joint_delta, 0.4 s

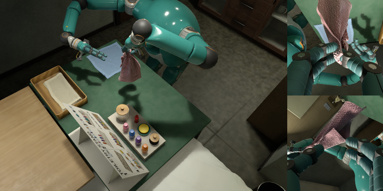R joints 104 70 -78 91 1 64 -57, 489 -37 211, -33 94 -10, -59 -29 -75, 37, tips 0 -28 145, 12 26 146, -12 27 147. L joints 144 79 -79 92 -36 95 37, 437 144 354, -18 -47 -87, 94 -34 -1, 0, tips 0 9 146, 12 -4 146, -12 -4 147. Torso joints 357. Base. Camera 942 719 1057, -43 -40 -81, -73 68 5

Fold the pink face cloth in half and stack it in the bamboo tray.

R568478427493526519660499t500499500i500500500m500500500 L510490493492507529422500t500477487i500517492m500519490 T498
